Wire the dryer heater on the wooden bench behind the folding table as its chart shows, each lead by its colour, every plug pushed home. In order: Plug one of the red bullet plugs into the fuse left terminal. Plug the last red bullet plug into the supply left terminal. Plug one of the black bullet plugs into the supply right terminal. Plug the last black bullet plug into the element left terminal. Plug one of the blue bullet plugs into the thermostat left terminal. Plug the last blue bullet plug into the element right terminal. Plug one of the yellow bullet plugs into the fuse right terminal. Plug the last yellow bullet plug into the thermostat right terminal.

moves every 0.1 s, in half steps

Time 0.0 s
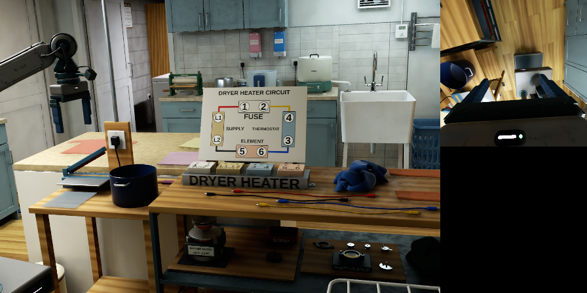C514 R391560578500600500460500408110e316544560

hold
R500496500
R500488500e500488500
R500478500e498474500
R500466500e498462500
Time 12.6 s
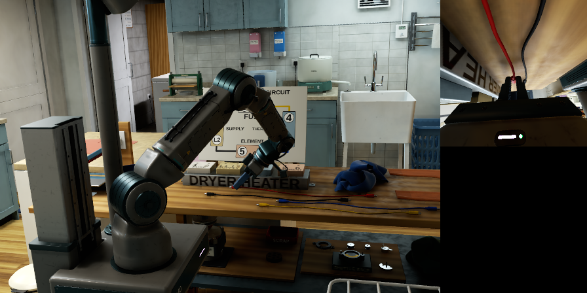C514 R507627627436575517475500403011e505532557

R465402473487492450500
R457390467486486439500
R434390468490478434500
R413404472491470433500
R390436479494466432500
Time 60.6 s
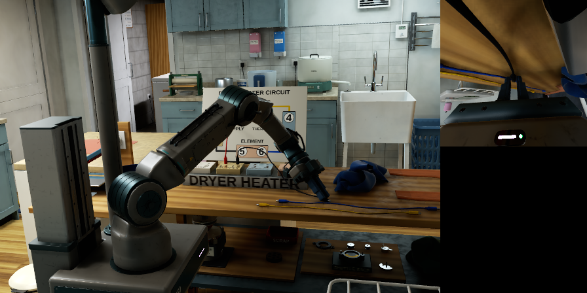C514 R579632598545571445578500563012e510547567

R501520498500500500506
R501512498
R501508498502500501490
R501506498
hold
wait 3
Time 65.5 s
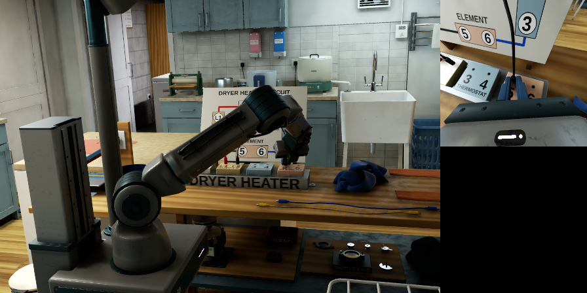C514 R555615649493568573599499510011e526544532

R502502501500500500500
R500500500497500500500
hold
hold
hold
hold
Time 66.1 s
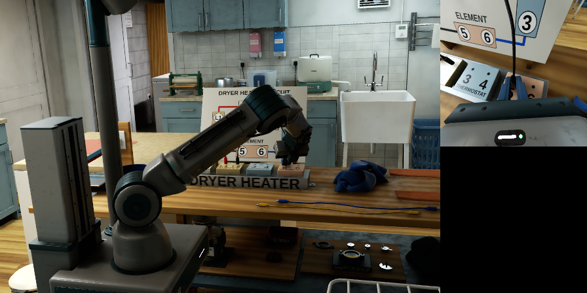C514 R555616649493568573599500510011e525544532

R500498497497500500500
R500496497
hold
hold
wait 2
R500496497500500500512
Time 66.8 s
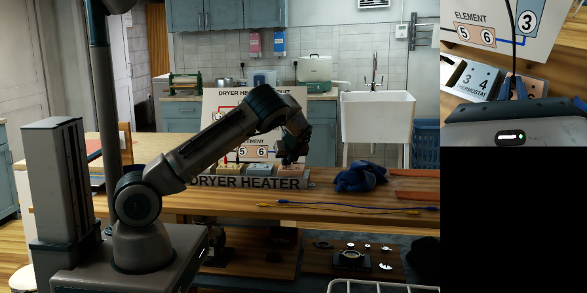C514 R555616649493569572599500510011e525544532

hold
hold
hold
R500498497
R500496493
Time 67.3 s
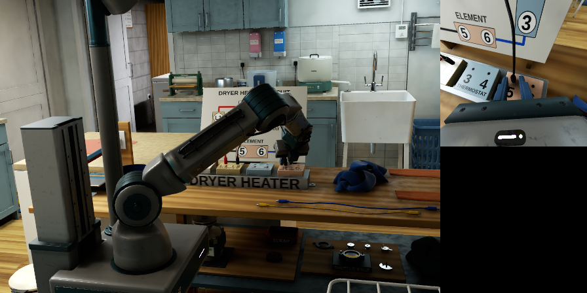C514 R555615649493569572599500510023e525543532

R501490488
R502486481497502500500
R502482474493508500500
R501480466486516499500
R500478460477528500500
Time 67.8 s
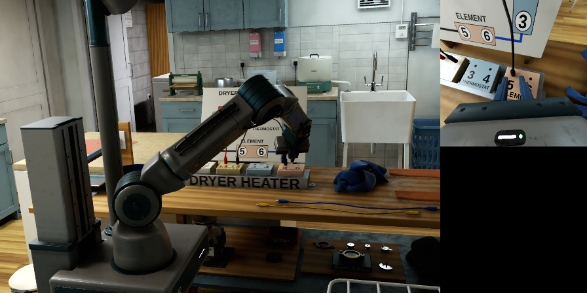C514 R556611643497573568600500504023e520536530

R498480456466540502500
R498482453459548504500
R498484453457554507500
R497486450456556515503
R494490448457556517500
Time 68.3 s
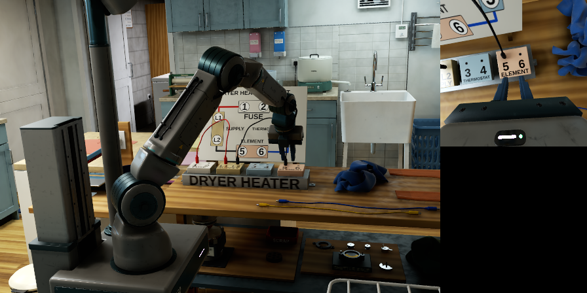C514 R555607631514592536592501461026e498519544

R490498447457558523500
R487504450459558527500
R486510452464556531500
R485514451466556535500
R482514451471556538503
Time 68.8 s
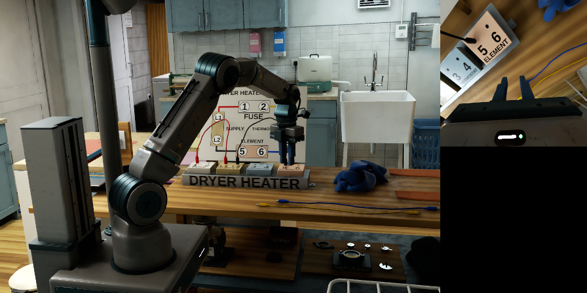C514 R552607619500600502564501423026e497524554

R482516454477556540500
R485518454480554543500
R487520455483554545500
R486526459491554546500
R487530465495556546500
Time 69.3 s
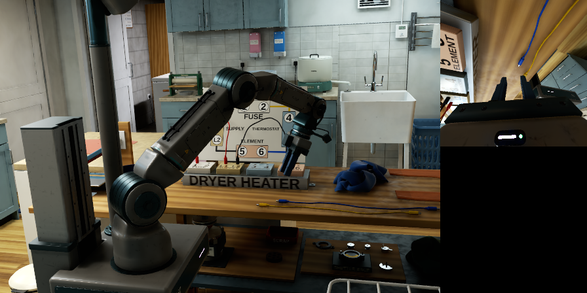C514 R547613606456590495512500401029e509534554

R489532472499552544500
R493532480502544537500
R495528486504534528500
R496524492504524518500
R498520496504512511500
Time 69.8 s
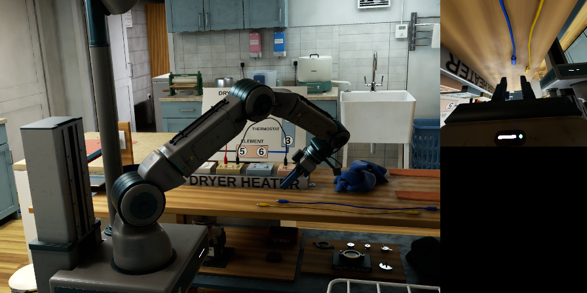C514 R545621600433572517475500403029e518541546

R500514497502504504500
R501512498
R500512500
R500510500500500500500
R498508499
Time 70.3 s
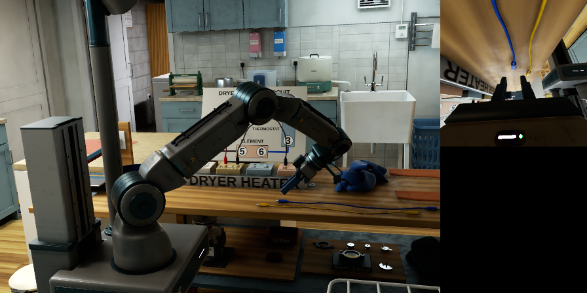C514 R545624600432571519473500404029e520543546

R498506499
hold
hold
hold
R498514499500500500497
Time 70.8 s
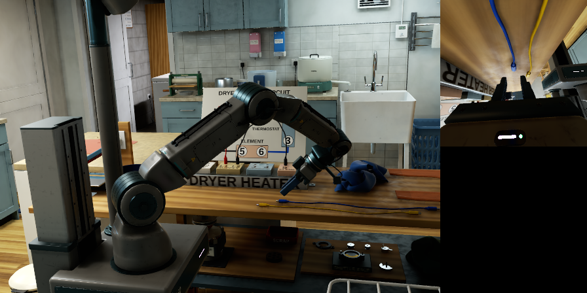C514 R545625600432571519473500404029e520543546

R497528498500502500500
R497532498
R498524499
R498520499
R500518500
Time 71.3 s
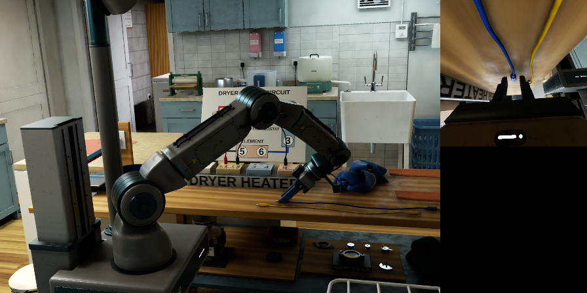C514 R544632600432571519473500404026e521545546

R501512498
R500504500500500500474
hold
hold
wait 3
R497490500
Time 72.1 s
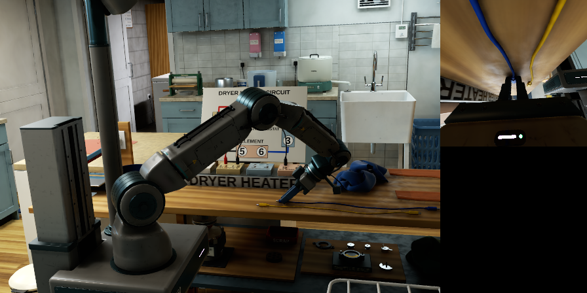C514 R545633600432570519473500404010e522546546

R496474502500500497500
R493452502499494492500
R489436502496484485500
R488418503495472474500
R483406502495462464500
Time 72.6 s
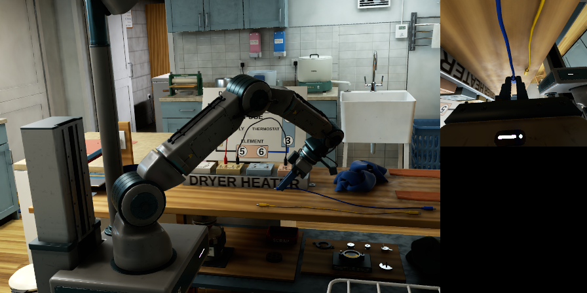C514 R543622600437576513480500402010e514535547

R473400502497452458500
R462402504499446454500
R438420503505442454500
R416444504511442453500
R409466521517442455500
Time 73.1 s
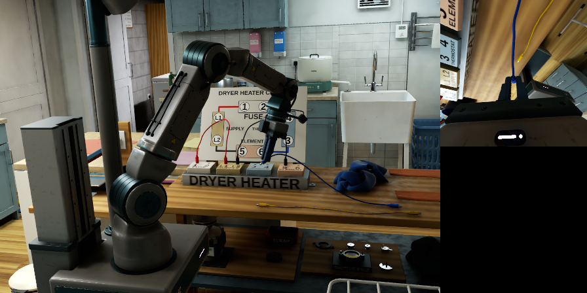C514 R529597602477597492533500405011e487512544

R421478545521444459500
R459486574525444461500
R496488595529442465500
R519490607534442468500
R526490608537444471500
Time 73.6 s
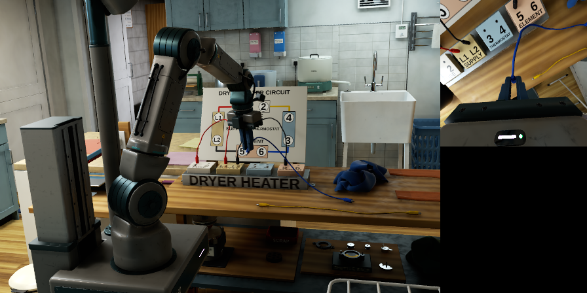C514 R520593622512598514577500436011e473505541

R527490606542444474500
R527492606544444478500
R527506603546442485500
R525522597546442489500
R520544570541450496500
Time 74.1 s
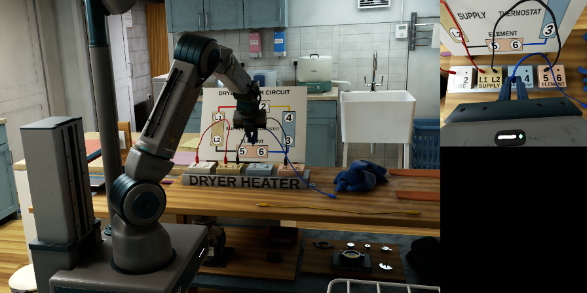C514 R526594649509582557599500484011e488512542

R510558543534458498500
R505558524524468501500
R503550512516480502500
R502538507508490503500
R502528501
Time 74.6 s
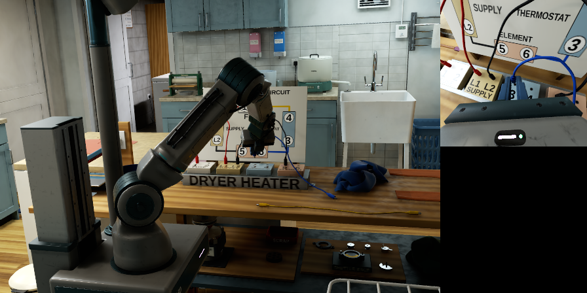C514 R528607656493570572600500510011e511528538

R501520498500500500500
R501514498
R500510500
R500508500
hold
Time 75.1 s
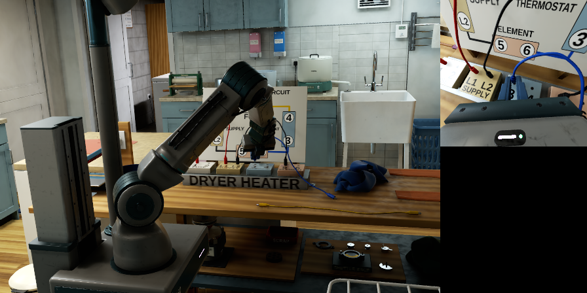C514 R528611657493570572600500510011e513530539

hold
hold
hold
R500502497
R500504497
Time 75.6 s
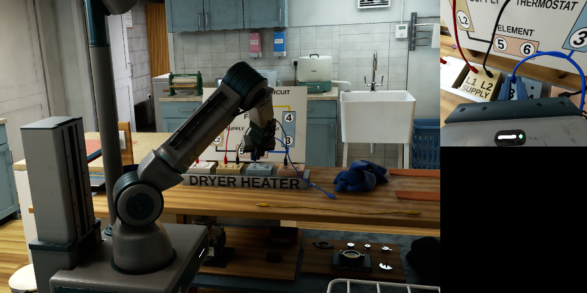C514 R528611656493570571600500510011e513530539

R501506498
R501508498
R501510498
R501512498
R500514497
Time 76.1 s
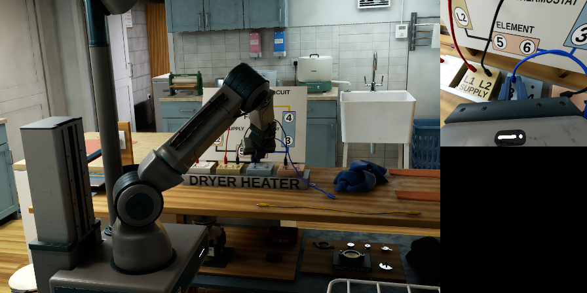C514 R528613656493569572600500510010e514531539

R500516497
R500518497
R500520497
R500524500
R500526500
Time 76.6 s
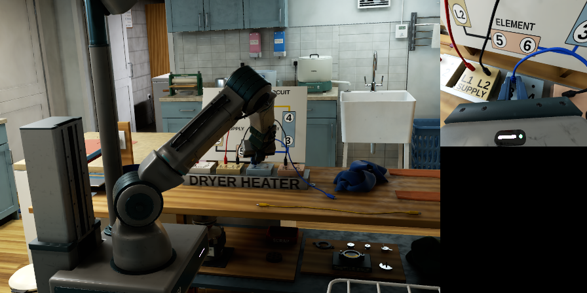C514 R528615656493568573600500510011e515533539

R500524497
R500530497
R502502501500500500500
R500502500496500502500
hold
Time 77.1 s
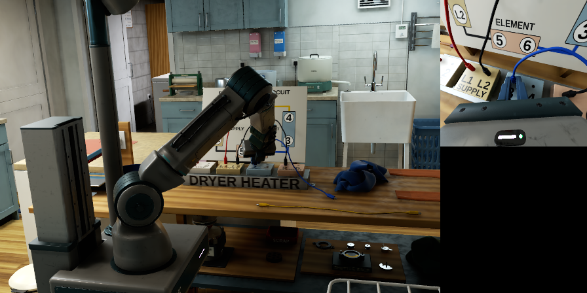C514 R528615656493568573600500509011e515533538

hold
hold
hold
R500500497497500500500
hold
R500498497
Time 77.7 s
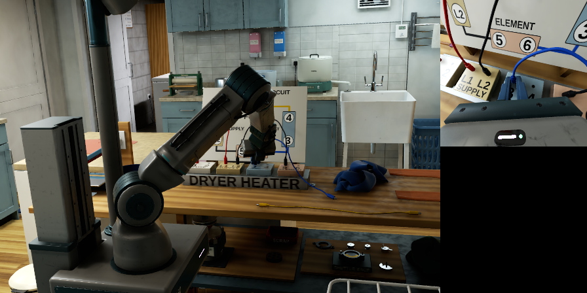C514 R528615656493569572600500509011e515532539

hold
hold
R500498497498498499512
hold
R500498497500500500500
hold
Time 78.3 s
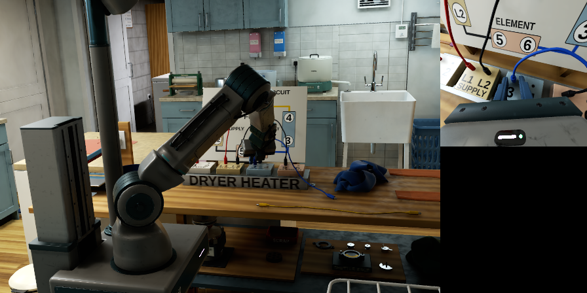C514 R528615656493569572600500510023e515532539

R500496493
R501486478
R507470458496498499500
R516456436488496499500
R533448420477492497500
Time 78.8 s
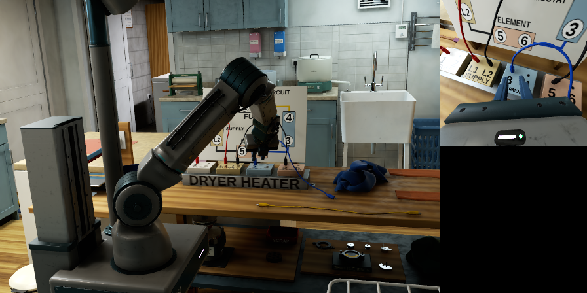C514 R530608645492574567599500512023e512527532

R556446412459486494500
R581450416446482492503
R598456424438480488500
R607460428436478484500
R610462431436478482500
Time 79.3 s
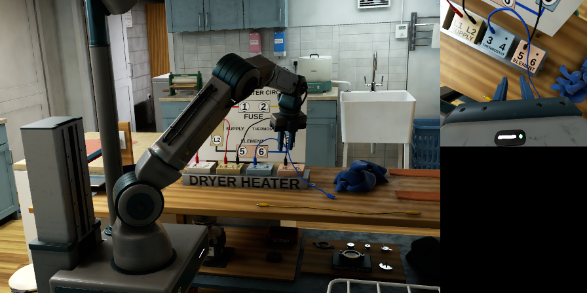C514 R551597626492596528596500527026e508524538

R610466431436480479500
R612472429438480476500
R605498434438478473503
R592540442439478471500
R569580459441478468500
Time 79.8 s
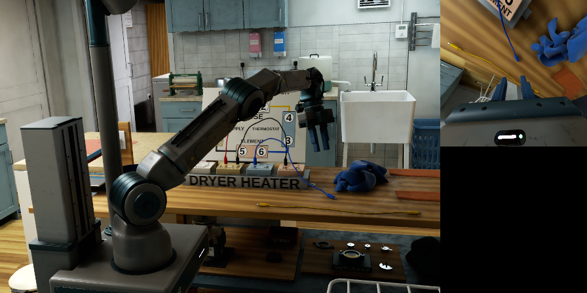C514 R580597607516594469588501547029e512541559

R543604473443478466500
R524606485450480467500
R515594494461484473500
R509572494475488481500
R505550496487494490500
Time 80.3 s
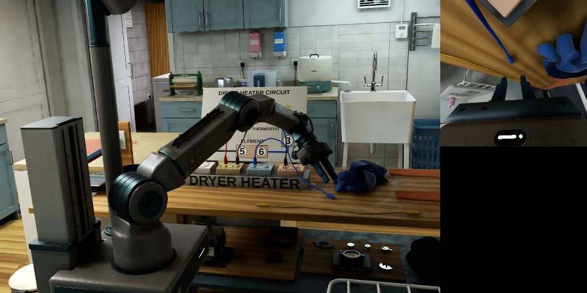C514 R586621604541571443581501559029e510552570

R501532498
R500520500
R500512500
R500508500
R500506500
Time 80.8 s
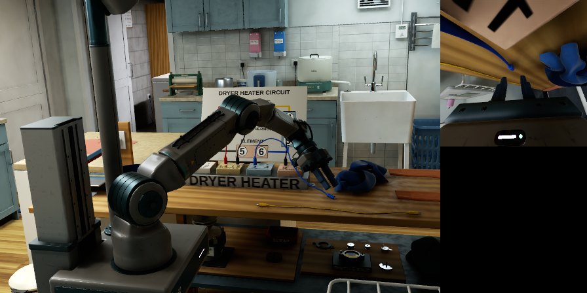C514 R586625604542570443581501559029e510554572

hold
hold
hold
R497514498501480498497
R495526496501464498500
R494526495501472498500
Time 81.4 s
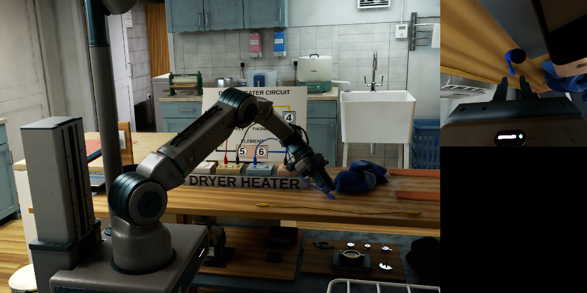C514 R585629603551570450570500571026e509549569

R498522499
R500518500
R498508499499500502484
hold
R500502500
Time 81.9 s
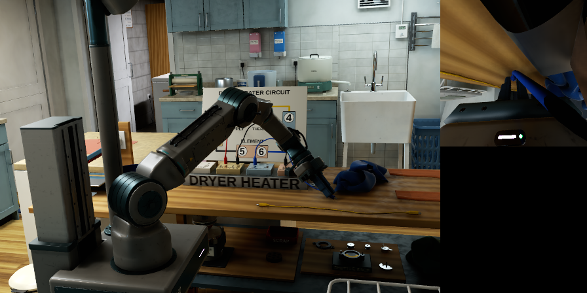C514 R585631603552570451569500573012e509548569

R500508500e508506496
R501514498502500501497
R501516498502500501507
R501516498
R501510498500500500500
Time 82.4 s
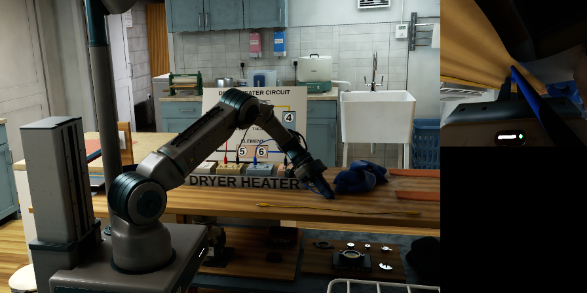C514 R585633603552570452569500573012e510550568

R501506498500500500490
hold
hold
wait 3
R499490502502500501500
R496474505505502504500
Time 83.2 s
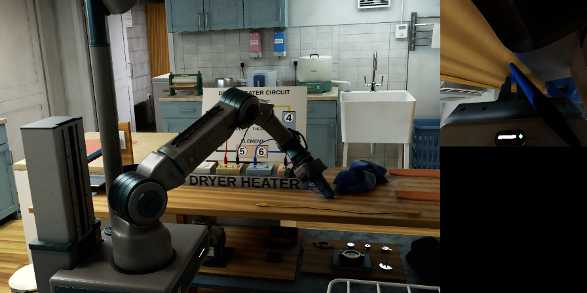C514 R585632604552571452569500573011e510549568

R493450510513508512500
R492434514523514523500
R494420515534522531500
R491414518543530535500
R487410523549532537500
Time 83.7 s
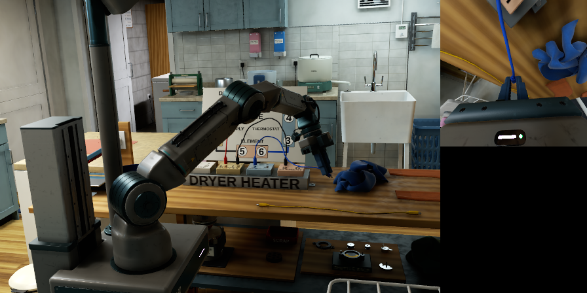C514 R583612608524592469582499558011e513544560

R484416531552534537500
R475428546554534531500
R468446561557534528500
R462468574557534524500
R460488580559534522500
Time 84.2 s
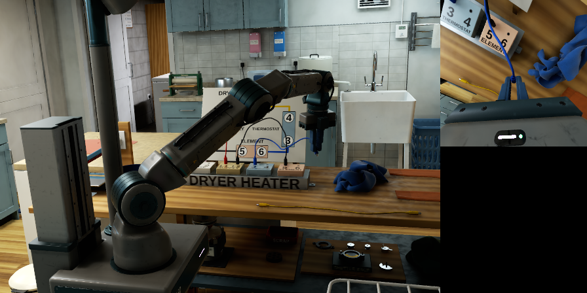C514 R575598623496599516596499529011e517542551

R458498586561532516500
R458504586563534513500
R462516579561534509500
R471530571556532505500
R484540551543526503500
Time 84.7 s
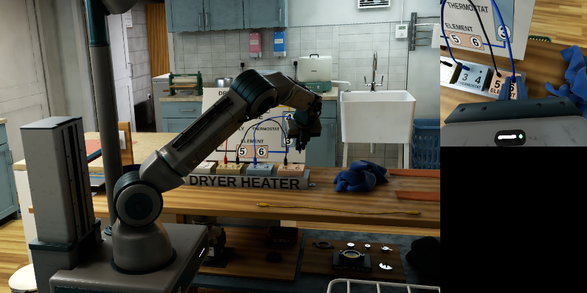C514 R566601644501577564600499500011e518535536

R495546529532520501500
R500540513517512501500
R499530504
R497520500
R498516499
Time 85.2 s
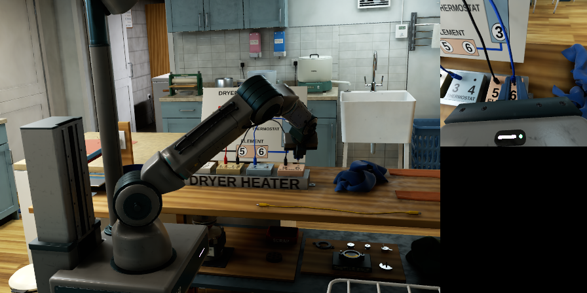C514 R566610646506570572600500492011e521538533

R500510500
R500508500
hold
hold
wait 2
R500504497
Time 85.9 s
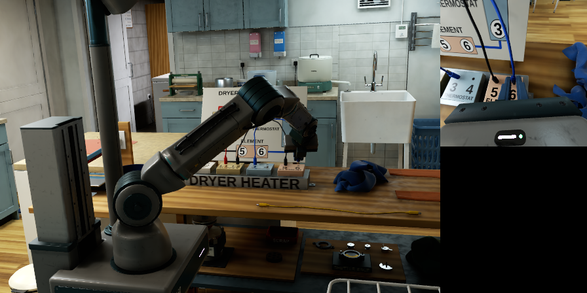C514 R566611646506570571600500492011e522539533

R499508494
R501510496
R501510498
R500512500
R498512499
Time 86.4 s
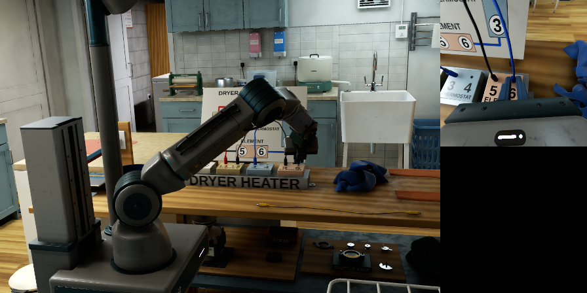C514 R566613646506570572600500492011e523540532

R500514500
R500518500
R500520500
R500524500
R500528500
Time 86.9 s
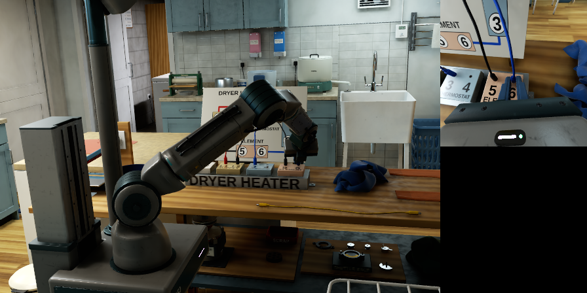C514 R566615646506569573600500492011e524541532

R500528500
R500528497
R500534497
R502502501499500502500
R500500500496500502500
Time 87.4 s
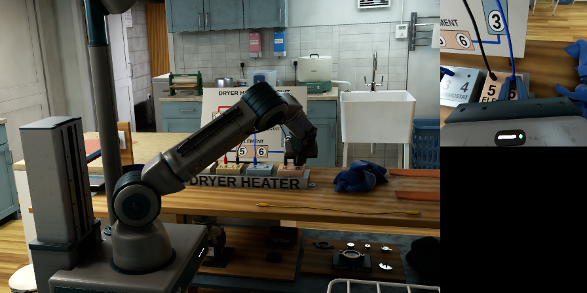C514 R566616646506568573600500492011e524542531

hold
hold
hold
hold
R500498497497500500500
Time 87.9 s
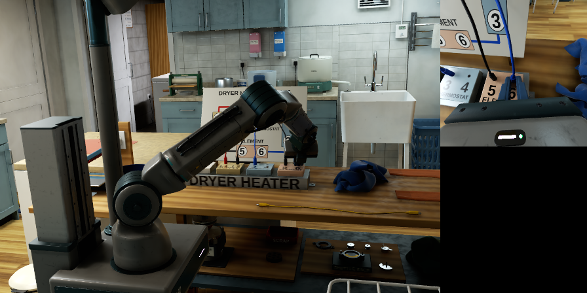C514 R566616646506569572600500492011e524541532

R500496497
hold
hold
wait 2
R500496497500500500512
hold
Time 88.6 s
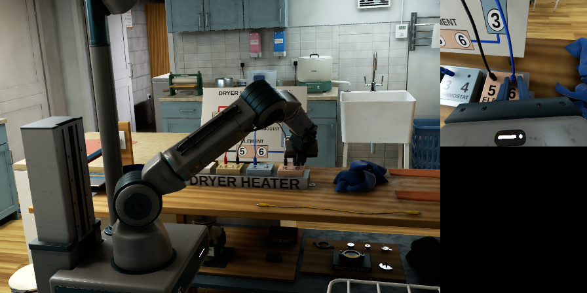C514 R566616646506570571600500492023e523541533

hold
hold
R500496497
R498492489
R498484476
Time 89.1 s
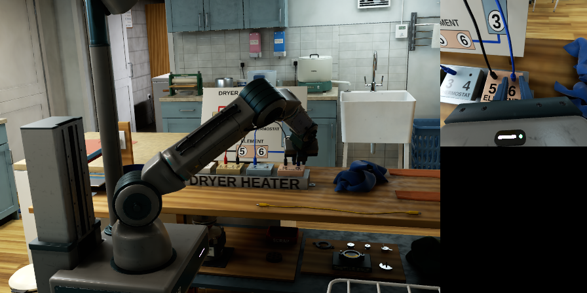C514 R566614644506570571600500492023e523540532

R497476465497502500500
R492468454492510501500
R486462442483520502500
R477460435471532505500
R468458433462542511500
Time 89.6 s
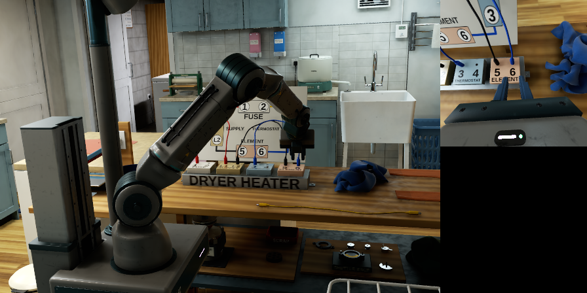C514 R562605630515580558597500474023e510524529

R458458436456550515500
R452460434454556521500
R448462436456558525503
R446464439458556529500
R443468439460556533500
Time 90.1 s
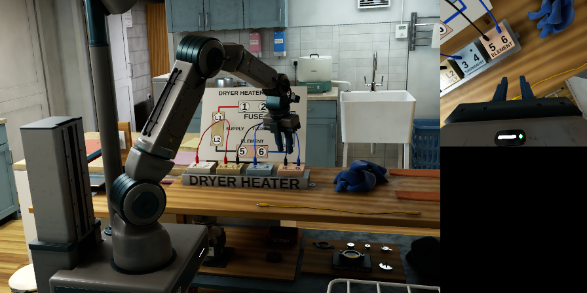C514 R550596615515597519576501434026e487510540

R443470439464556538500
R442480438469556541500
R442498438473556545500
R447526447477554547503
R460556460483554549500
